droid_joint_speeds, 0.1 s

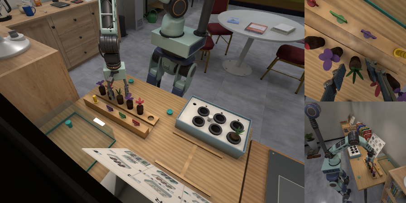R joints 31 51 40 112 -54 38 -9, 481 11 80, 0 0 -100, 80 -60 0, 60. Torso joints 442. Camera 812 505 644, -53 -43 -73, -65 76 3

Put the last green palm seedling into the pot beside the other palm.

[0.00, 0.00, 0.00, 0.00, 0.00, 0.00, 0.00, 0.81, 0.000]
